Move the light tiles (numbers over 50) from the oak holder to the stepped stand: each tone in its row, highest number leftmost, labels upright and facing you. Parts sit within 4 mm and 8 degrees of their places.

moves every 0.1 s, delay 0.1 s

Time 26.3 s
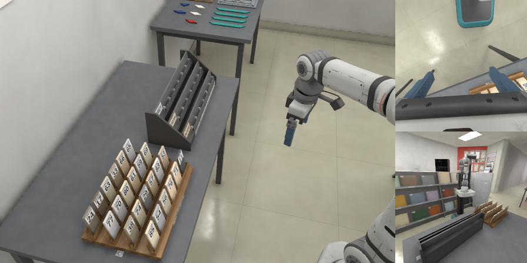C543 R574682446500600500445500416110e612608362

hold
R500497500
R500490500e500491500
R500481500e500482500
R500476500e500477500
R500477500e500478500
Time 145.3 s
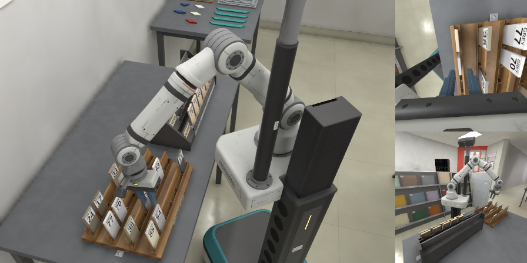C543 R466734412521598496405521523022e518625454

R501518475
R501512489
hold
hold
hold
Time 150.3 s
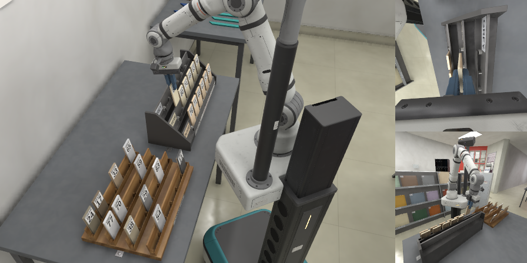C543 R478719547520598494405521523006e534608514

R501504503
hold
hold
hold
hold
R502509499
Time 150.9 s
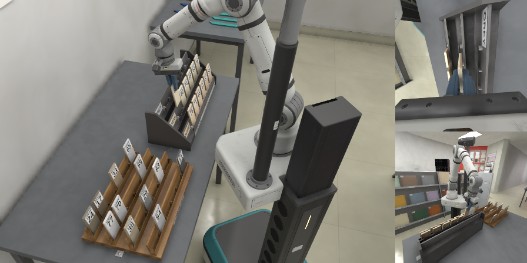C543 R479721549520598495405520523006e533609516

R503519499
R505527499
R505528499
R504524499
R502519499
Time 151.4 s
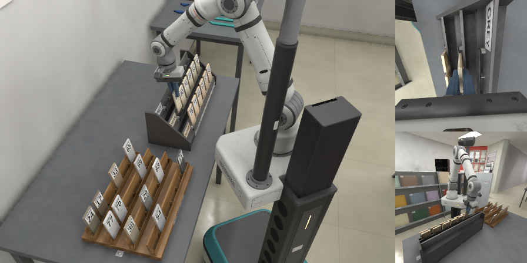C543 R480731548520598495405521523006e530612518

R501513499
R502508499
R501503500
hold
hold
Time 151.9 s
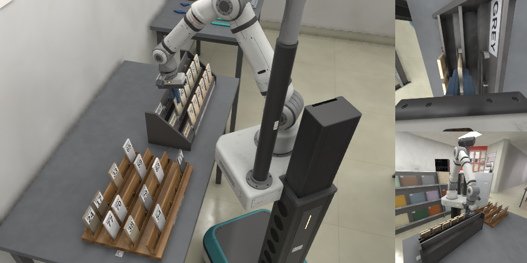C543 R481738548520598495405520523006e527614520

hold
R500499500500500500516
R500498500
R500497500
R499495500
R497486500
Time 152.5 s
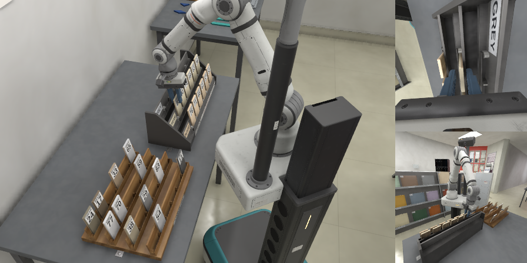C543 R481737548520598495405520523022e527614520

R495478499
R494475490
R493477479
R493481462
R493487449
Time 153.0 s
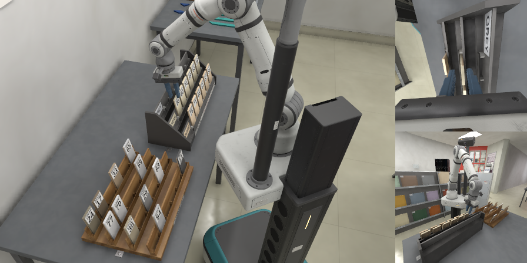C543 R478726543520598495405520523022e532609513

R493493442
R494497441
R495500441
R495502441
R495504441499500500500
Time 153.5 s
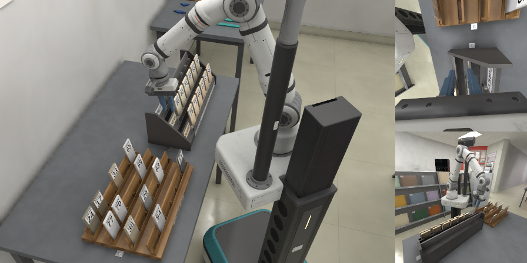C543 R475724516520598495405520523022e533607503

R495505441
R496506441
R496506440
R496507440
R496508441
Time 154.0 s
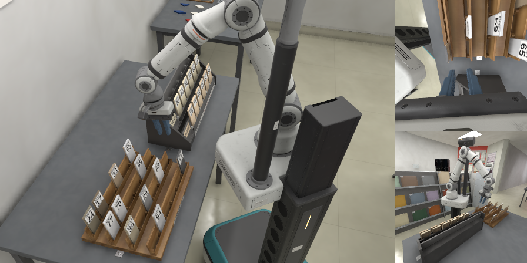C543 R473726486520598495405521523022e531607491

R496508441
R495507441
R495506441
R495506441
R496507441
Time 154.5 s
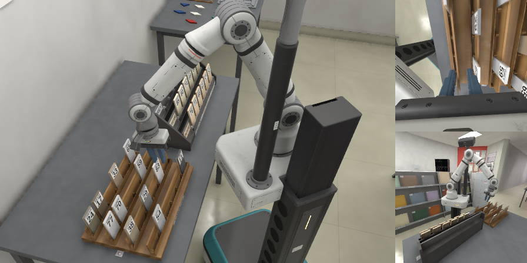C543 R471730452520598495405521523022e525612475

R496508441
R497511442
R498514446
R500518459
R501519474
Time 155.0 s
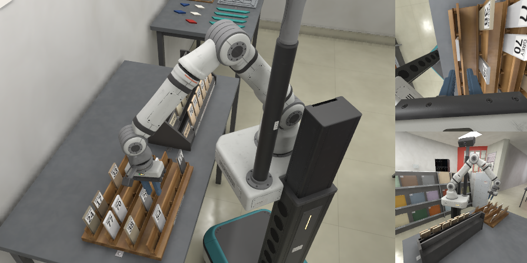C543 R469735425520598495405521523022e521619463

R501512489
R500504497
hold
hold
hold
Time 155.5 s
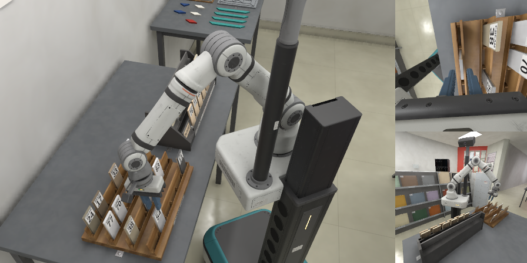C543 R470740418520598495405521523022e518622458

R502509500
R504518500
R505523499
R504520499
R504515499
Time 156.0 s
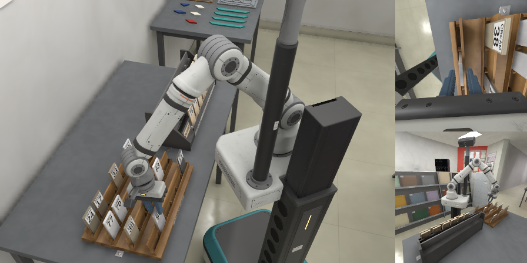C543 R471747418520598495405521523022e516625457

R502509500500500500478
R501504500
R500502500
R500501500
hold
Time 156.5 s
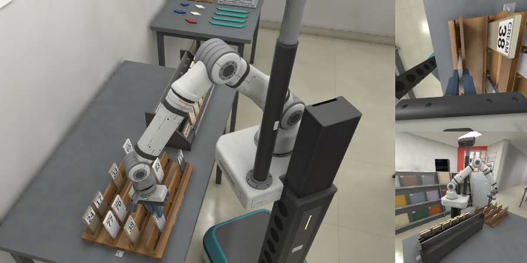C543 R472750418520598495405521523007e515627455

hold
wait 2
R498489501
R496476501
R494462503
R494455507
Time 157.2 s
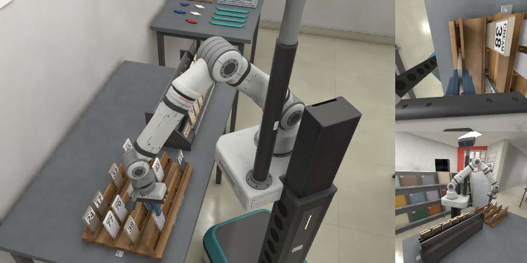C543 R471746418520598495405521523006e516625456

R494454517
R496459529
R498468542
R500475550
R502482555
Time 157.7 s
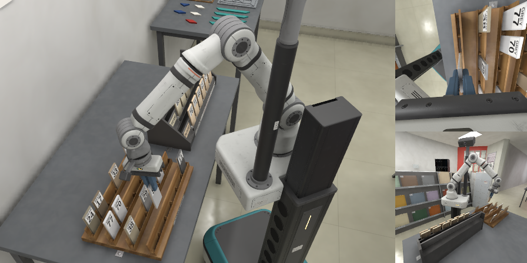C543 R469725429520598495405521523006e525615467

R503487556
R503491557
R503492557
R504493557
R504493557
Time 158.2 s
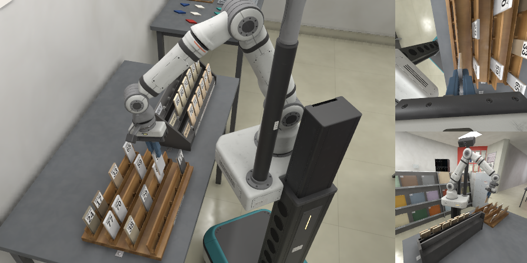C543 R470718461520598494405521523006e533607483

R503493558
R503493558
R504493557
R504493557
R503493557
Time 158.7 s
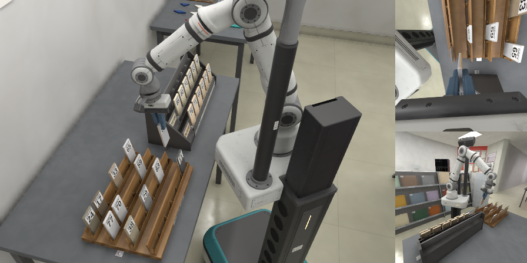C543 R472715488520598494405521523006e536605492

R503493558
R503494558
R503494557
R503494557
R503494557
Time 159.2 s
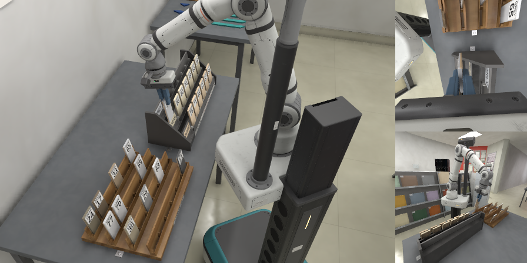C543 R474711520520598494405521523006e538605504

R504494558
R504495558
R503495558
R503495557
R503495557
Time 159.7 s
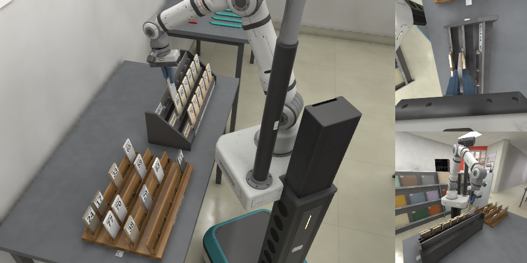C543 R476709547520598494405521523006e537607513

R504495557
R504496558
R504496558
R504497557
R504497557
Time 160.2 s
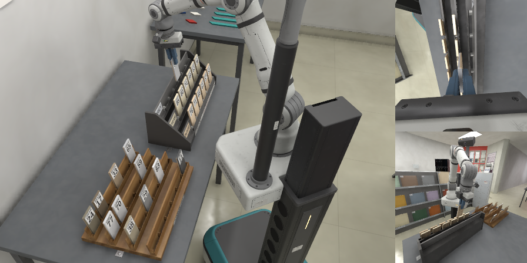C543 R478707577520598494405521523006e533613527

R504498557
R504499557
R505500557
R505501557
R506504556
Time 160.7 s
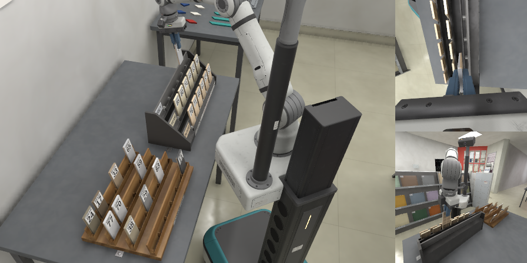C543 R480706606520598494405521523006e529625544

R506508552
R506512539
R505514525
R503509511
hold
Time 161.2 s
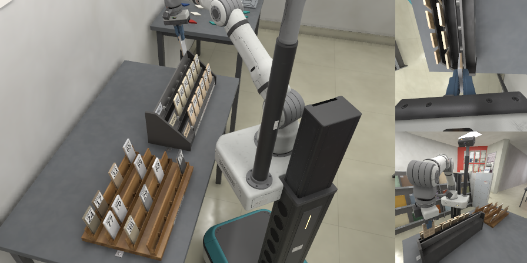C543 R483710629520598494405521523006e527641559

hold
hold
hold
hold
R502508499
R504518498
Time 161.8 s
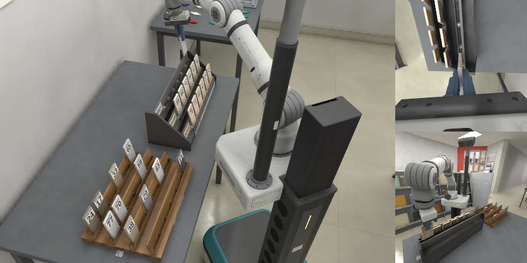C543 R483711630520598495405520523006e527642560

R506526498
R505527498
R504524499
R503519499
R502513500
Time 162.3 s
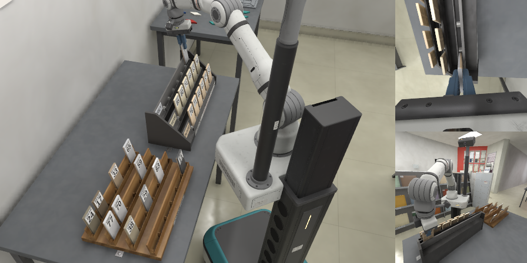C543 R485723629520598495405521523006e527642561

R501508500
hold
hold
R500499499
hold
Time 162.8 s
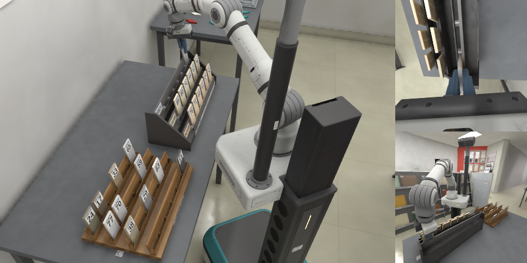C543 R486727630520598495405521523006e527643561

R500499500501500500516
hold
R500498500
R500497500
R499495500
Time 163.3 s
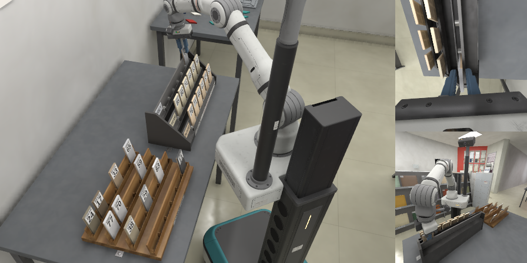C543 R486727629520598495405520523022e527643561

R498487500
R495479499
R492474491
R489474480
R486478465
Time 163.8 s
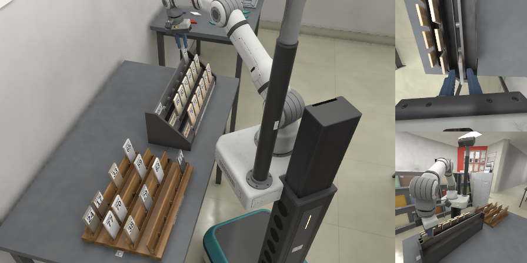C543 R484719628520598495405520523022e527641559

R484483453
R484491446
R485498444
R486503444499500500500
R487505444
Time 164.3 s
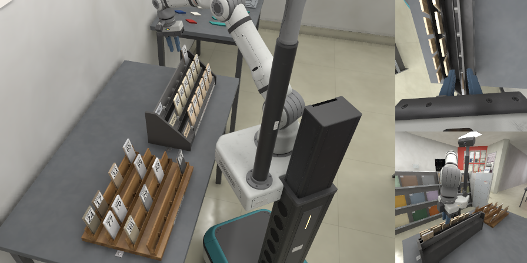C543 R476713605520598496405520523022e526627545

R487506444
R487507444
R487507445
R487507445
R487507444
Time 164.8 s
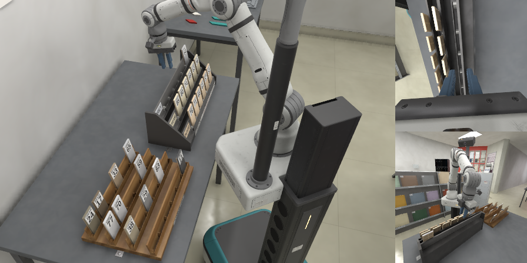C543 R469716576520598496405521523022e525619530

R487507444
R487507444
R487508444
R487508444
R487508445
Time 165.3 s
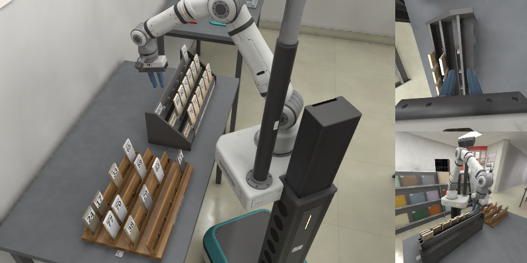C543 R462720548520598495405521523022e523615517

R487509445
R487510444
R487510444
R488510445
R488511445
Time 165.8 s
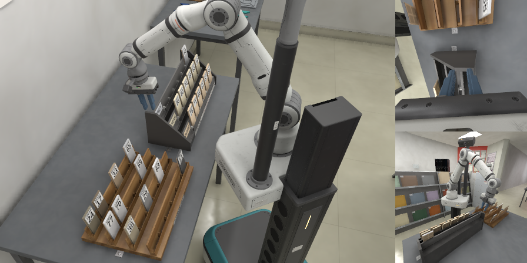C543 R456725519520598496405521523022e519616505

R488512445
R488513445
R489514445
R490516447
R491519451
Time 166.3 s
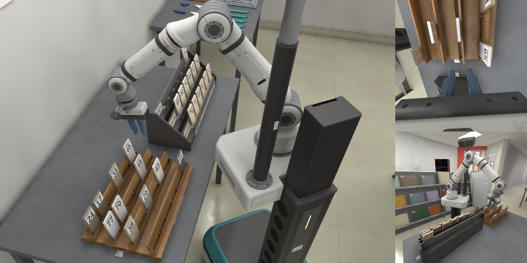C543 R449732488521598496405521523022e511620491

R494521463
R498519476
R500512489
hold
hold
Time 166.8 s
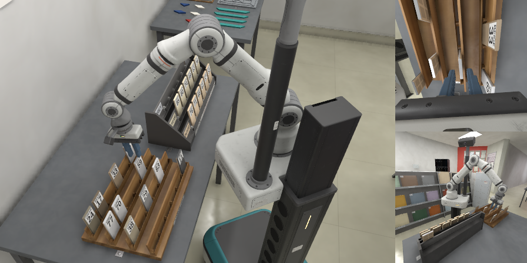C543 R447740474521598495405521523022e507625485

hold
R503508499
R505517499
R506522499
R504520499
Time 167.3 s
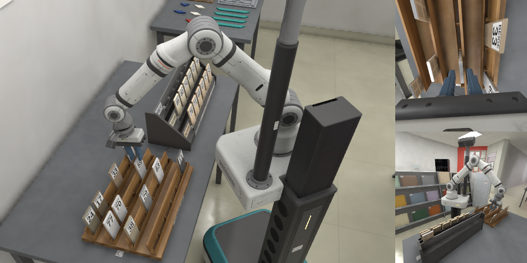C543 R448745473520598495405521523022e506626485

R504514499
R502509499500500500478
R501504500
R500502500
hold
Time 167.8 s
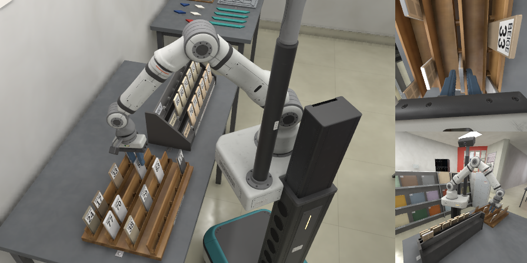C543 R450750473521598495405521523015e504628484

hold
hold
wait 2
R498488500
R496474501
R494458504
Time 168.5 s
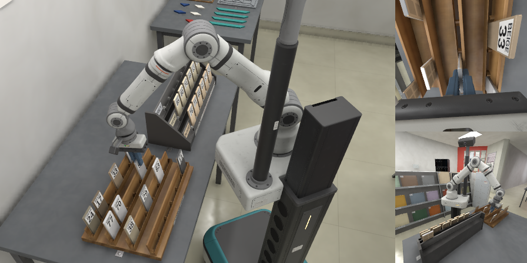C543 R449749473520598495405521523006e504628484

R495450509
R496448519
R500452531
R504459542
R506465548
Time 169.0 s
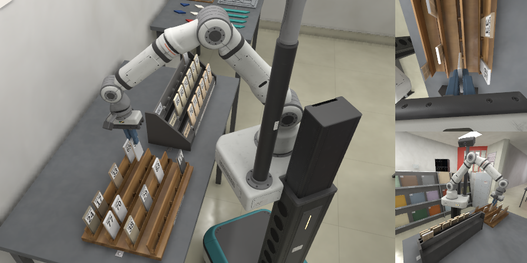C543 R447726480520598495405521523006e514619489

R509472552
R510477554
R511481556
R511483556
R512487557
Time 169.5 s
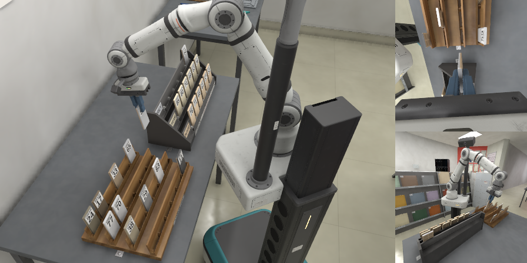C543 R452711510520598495405521523006e523612502

R513489558
R514492558
R514494558
R514496558
R514496558
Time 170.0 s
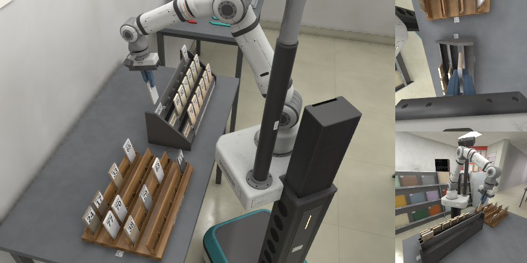C543 R458706537520598495405521523006e527612511

R514496557
R514496558
R515497558
R515498558
R515499557
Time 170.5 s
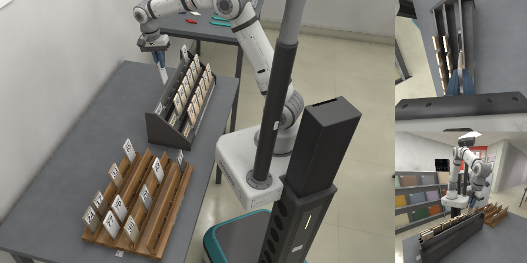C543 R466704570520598495405521523006e528616526

R514500558
R515501558
R515503558
R516506556
R516509552
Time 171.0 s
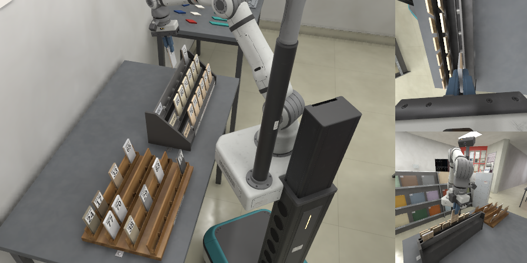C543 R474705600520598494405521523006e527625542

R514514539
R510516524
R505511510
hold
hold
